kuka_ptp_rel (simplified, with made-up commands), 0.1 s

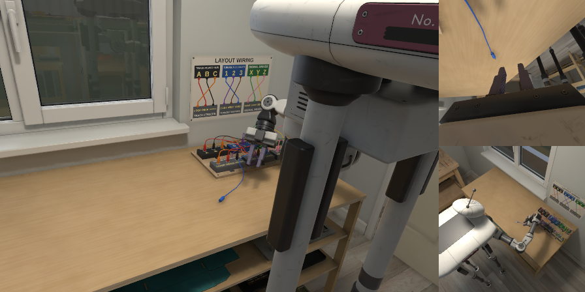R joints 82 85 -92 104 118 -97 78, 601 -143 134, -33 46 -83, -81 -59 -1, 26. Torso joints 680. Base. Camera -133 454 616, 78 -47 -41, -49 -87 7

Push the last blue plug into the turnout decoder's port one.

PTP_REL {A1 -0.15, A2 -2.16, A3 -1.07, A4 -1.03, A5 1.56, A6 -0.39, A7 -0.20}
